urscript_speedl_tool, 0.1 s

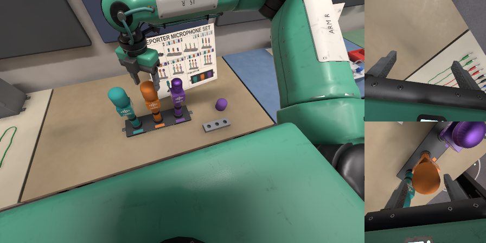R -126 308 335, 0 100 0, 93 0 -37, 72. L -554 270 171, 0 100 -1, -58 -1 -82, 110. Base. Camera 567, 0 86 50, 100 0 0

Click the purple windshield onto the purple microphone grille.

speedl(in_tool([0.059, 0.053, -0.107, 0.01, 0.00, 0.08]), a=5) # right
rq_move(75) # right
speedl(in_tool([0.000, 0.000, 0.000, 0.00, 0.00, 0.00]), a=5) # left
rq_move(0) # left
set_base([0.000, 0.000, 0.00])
